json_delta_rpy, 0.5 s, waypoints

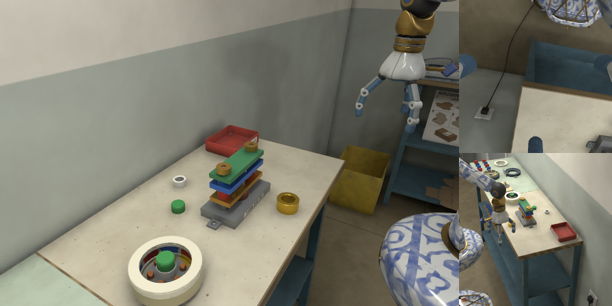R 286 -193 158, 0 0 -100, 34 94 0, 124, tips 0 -71 147, 61 35 147, -61 35 147. Base. Camera 252 610 431, 46 -75 -47, -86 -52 0

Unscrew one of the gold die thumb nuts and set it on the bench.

{"arm": {"position": {"x": 54.9, "y": 56.7, "z": 3.2}, "rotation": {"roll": 0.2, "pitch": -0.4, "yaw": -56.0}, "grip": 0.63, "thumb": {"thumb_x": 0.0, "thumb_y": 13.5, "thumb_z": -0.1}, "index": {"index_x": -18.6, "index_y": -10.6, "index_z": -0.2}, "middle": {"middle_x": 18.6, "middle_y": -10.7, "middle_z": -0.2}}, "base": {"forward": 0.0, "left": -0.1, "turn_left": 0.0}}
